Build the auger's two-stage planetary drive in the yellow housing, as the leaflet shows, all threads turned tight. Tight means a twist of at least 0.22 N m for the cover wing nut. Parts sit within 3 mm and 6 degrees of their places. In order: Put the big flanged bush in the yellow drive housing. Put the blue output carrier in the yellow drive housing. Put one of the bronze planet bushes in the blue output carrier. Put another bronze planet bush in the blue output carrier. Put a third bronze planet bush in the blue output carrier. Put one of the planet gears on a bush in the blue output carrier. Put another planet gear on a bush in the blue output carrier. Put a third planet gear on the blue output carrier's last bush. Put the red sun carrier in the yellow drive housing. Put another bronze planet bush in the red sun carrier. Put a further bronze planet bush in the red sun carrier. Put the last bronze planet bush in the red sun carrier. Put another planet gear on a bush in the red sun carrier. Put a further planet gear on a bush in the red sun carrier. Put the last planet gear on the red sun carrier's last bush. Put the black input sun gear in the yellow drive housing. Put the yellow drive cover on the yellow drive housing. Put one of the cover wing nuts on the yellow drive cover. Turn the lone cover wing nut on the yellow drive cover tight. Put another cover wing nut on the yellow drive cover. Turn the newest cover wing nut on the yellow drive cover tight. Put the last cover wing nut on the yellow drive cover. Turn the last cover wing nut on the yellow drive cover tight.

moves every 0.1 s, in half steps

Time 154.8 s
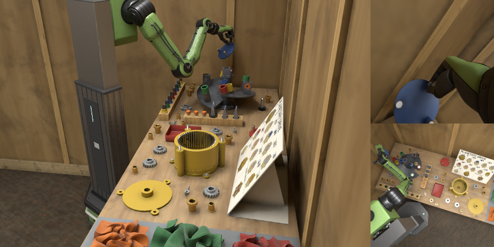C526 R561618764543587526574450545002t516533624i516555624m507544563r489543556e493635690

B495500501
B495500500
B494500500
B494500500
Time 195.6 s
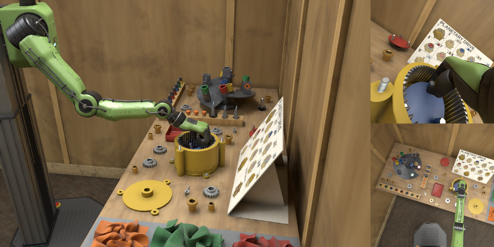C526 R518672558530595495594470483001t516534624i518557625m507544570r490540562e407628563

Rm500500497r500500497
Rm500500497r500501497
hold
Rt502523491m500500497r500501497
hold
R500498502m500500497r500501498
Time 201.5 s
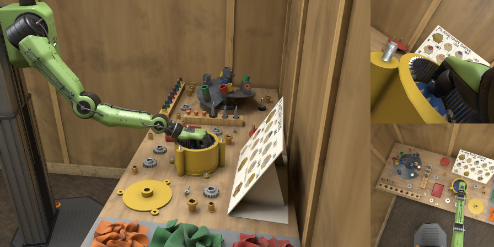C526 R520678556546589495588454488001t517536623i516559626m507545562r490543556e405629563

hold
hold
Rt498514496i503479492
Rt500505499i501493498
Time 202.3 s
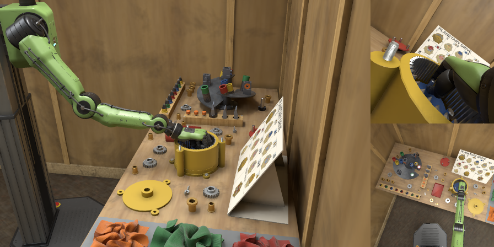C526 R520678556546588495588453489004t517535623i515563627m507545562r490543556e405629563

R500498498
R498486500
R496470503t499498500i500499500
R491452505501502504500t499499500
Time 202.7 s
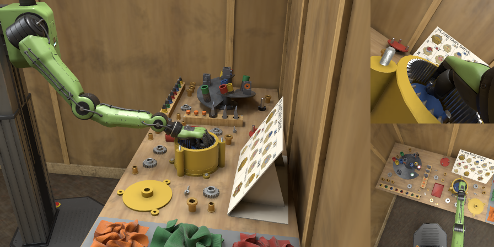C526 R519675556547588495588453489006t517533623i516564626m507545562r490543556e403630562

R490438503503506510500t500502500
R488430502502508514500t500501501i500501500m500500502r500498504
R487432504502508518500t500500501i500501500m500499507r500497506
R487434504504508519500t499498501i500500499m500499505r500497507
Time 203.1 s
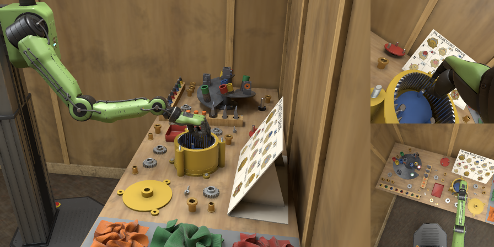C526 R516662557537593494591462484006t516533624i516564626m507544565r490541560e402631560

R488438502504508519500m500499507r500499506
R490450503502508514500m500501504
R494466501503504510500m499501504
R498482502501502506500m499500502
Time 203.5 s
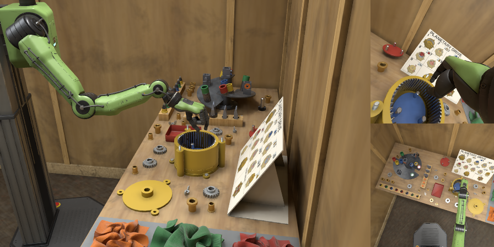C526 R514652557527596494594472478007t515532624i516563625m506544571r490540565e405628560

Rm500500502
hold
R498502500t500499500m500500502
hold
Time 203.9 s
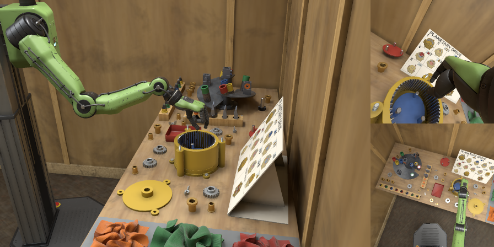C526 R513651557526596494594473478007t515532624i516563625m506544573r490540565e406628560

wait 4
R500500498
hold
hold
R500500500
hold
R498500500500500500500t499494500i499505500
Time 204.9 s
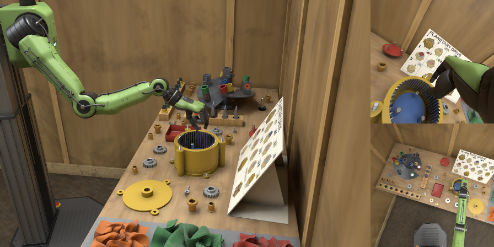C526 R513651557526596494594473478008t515531624i516563625m506544574r490540565e406628560

R485502494498500502500i499506500
R466502486494500503500t500495500
R443504477491500507500
R427506471489500511500
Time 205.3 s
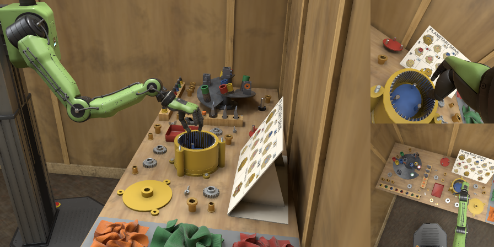C526 R504652553523597489595475479016t515525624i515569625m506544574r490540565e401631557

R415508471486500512500
R409506474484500514500
R404510480484498514500
R403518484484496514500
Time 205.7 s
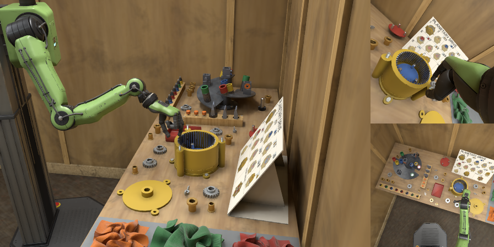C526 R485654547514597479597482483016t515525624i515569625m506544574r490540565e388635549

R407532486486494514500
R410542491486490514500
R410546493486488514500
R410544495488488515500
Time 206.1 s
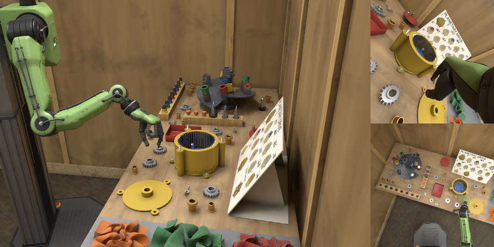C526 R465662544507595469599490491016t515525624i515569625m506544574r490540565e371638542

R416538497488488515500
R426532499490490513500
R442524499493492511500
R460516501495494507500
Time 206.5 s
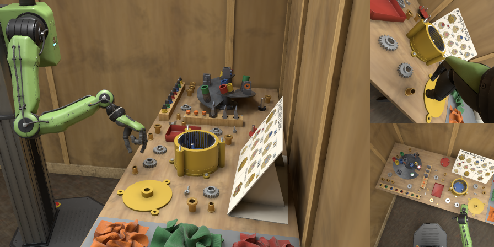C526 R450668543501593463600498499016t515525624i515569625m506544574r490540565e358638537

R480506501
R494502501
hold
hold
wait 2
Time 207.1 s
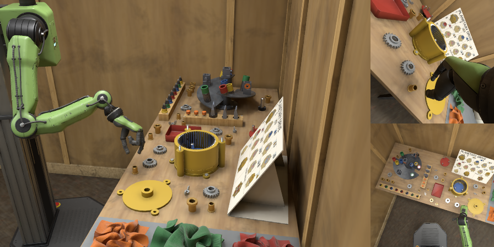C526 R449669543501593463600499500016t515525624i515569625m506544574r490540565e356637536

R500520500500496500500
R500544500500490498500
R498560500500488500500
R498562502500488500500
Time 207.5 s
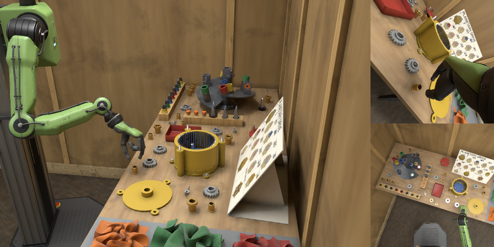C526 R449676543503593463600499505016t515525624i515569625m506544574r490540565e353638537

R499552504500490500500
R500540502500492500500
R500530502500494500500
R498526502500496500500
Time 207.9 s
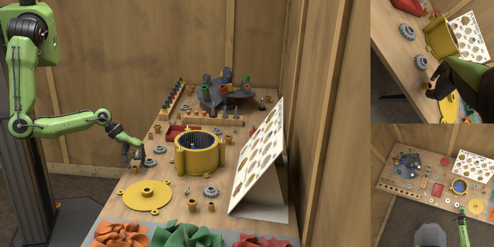C526 R449685544505593463599499511016t515525624i515569625m506544574r490540565e351639540

hold
R500506500
hold
hold
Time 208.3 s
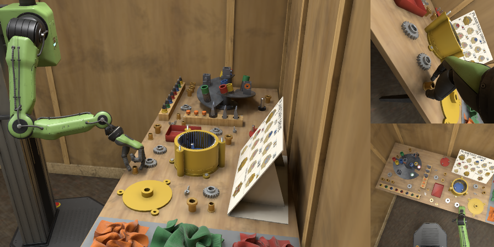C526 R449688544506593464599499512016t515525624i515569625m506544574r490540565e351640540

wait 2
Rt500504500i500496500
R500498502500498500500
Rt500504500i500496500
Rt500503500i500496500
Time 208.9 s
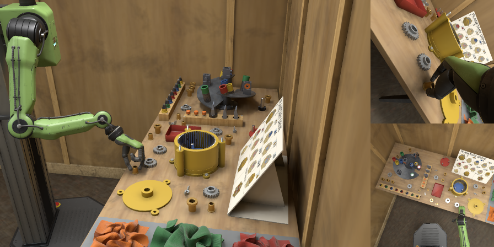C526 R449687544506593463599499513011t515529624i515565625m506544574r490540565e350640540

Rt500503500i500496500
Rt500503500i500496500
Rt500501500i500498500
Rt500503499i501496499m500500499
Rt500507498i501492498m500500497r500501498
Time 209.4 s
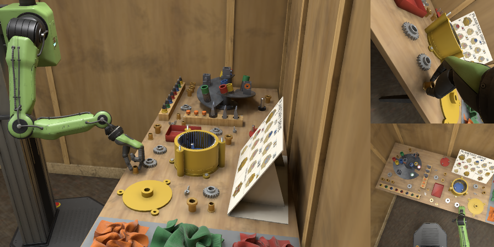C526 R449687544506593463599499513008t515530624i515562626m506544574r490540565e350640540

Rt501509497i502491497r500500497
Rt501510497i501491497m500500497r500500497
Rm500500497r500500497
Rm500500497r500500497
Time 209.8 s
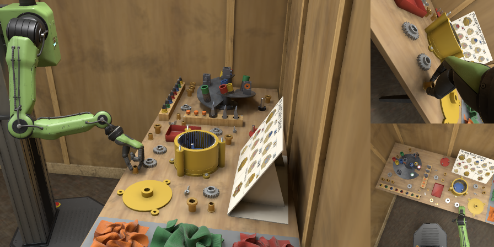C526 R449687544506593463599499513006t515531624i515561625m506544570r490540562e350640540

R500500500t501509498m500500497
Rm500500497r500501497
hold
Rm500500497r500501497
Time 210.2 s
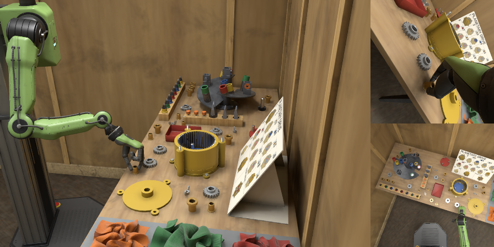C526 R449687544506593463599499513006t515531624i515561625m506544567r490542558e350640540

hold
R500498500500500500500m500500497r500501498
R500486500500502500500
R502470496500506500500
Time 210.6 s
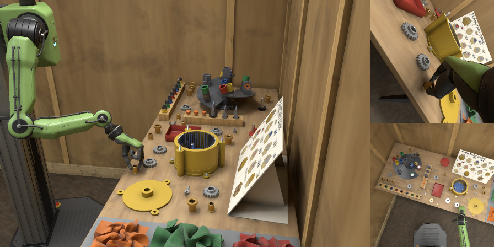C526 R449686544506593463599499512006t515531624i515561625m506544563r490543556e351639540

R510454483500514502500
R520444470498522504500
R528444453497530506500
R534448442497534506500
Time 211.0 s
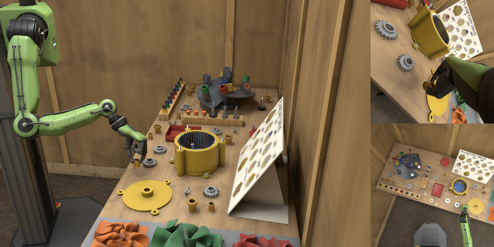C526 R453675536496592462600502494006t515531624i515561625m506544563r490543556e358637536

R534450436496534503500
R530450437496534503500
R526448439498534502500
R522446440498536502500
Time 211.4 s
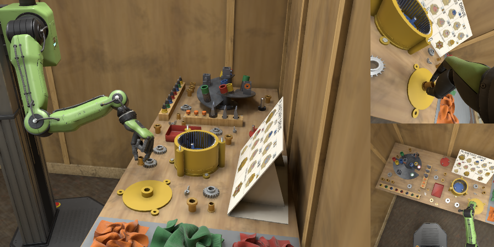C526 R459664524485591463595503469006t515531624i515561625m506544563r490543556e371633532

R518442442498536502500
R513442445498534500500
R510446453498532500500
R505450458498528500500
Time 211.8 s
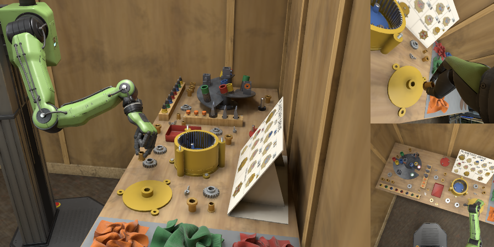C526 R462653513476591467585503447006t515531624i515561625m506544563r490543556e381627529

R502462470500520500500
R501474480500514500500
R499486490500508500500
hold
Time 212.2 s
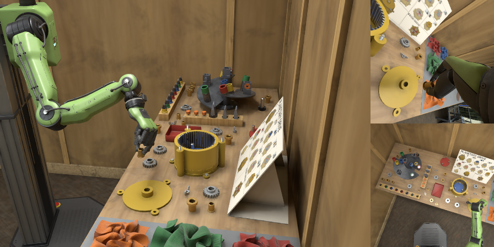C526 R462648509473591469579503439006t515531624i515561625m506544563r490543556e385624527

hold
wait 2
B500500501
B499500508
B497500522
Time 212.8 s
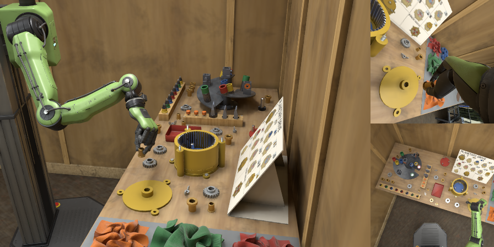C526 R463648511473591469580503440006t515531624i515561625m506544563r490543556e386624528

B494500538
B492500552
R501498504 B491499562
B490499570
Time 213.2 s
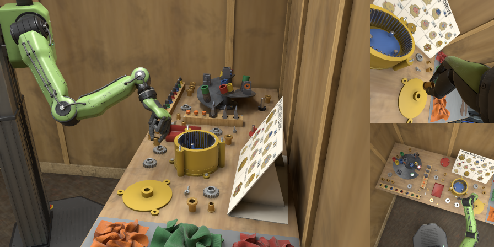C526 R475648533479591465589503454006t515531624i515561625m506544563r490543556e395624536

B490499573
B489499573
B490499569
B491499562
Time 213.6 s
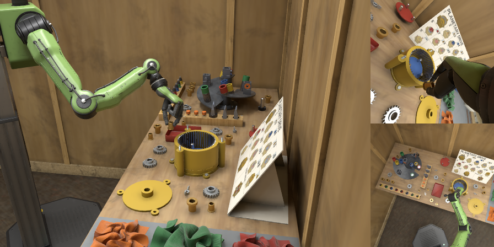C526 R485648564486591461596503474006t515531624i515561625m506544563r490543556e407624550

B493500551
B494500538
R500500498500500498500 B496500523
Rt502510498i501492498m500501499r500501500
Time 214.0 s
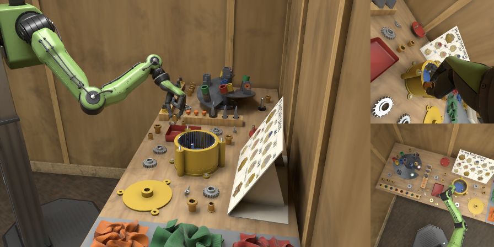C526 R488648579491591460599503483006t515531624i515561625m506544563r490543556e412624559

R498500498
hold
hold
hold
